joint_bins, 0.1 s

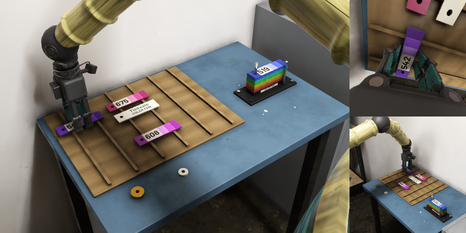R joints 108 16 28 70 -42 -50 127, 916 -205 814, -1 0 -100, -98 21 1, 43. Torso joints 661. Base. Camera 133 187 1500, 55 -53 -64, -71 -70 -3

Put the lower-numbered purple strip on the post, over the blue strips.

128 128 128 128 128 128 128 64 128 128 128 128
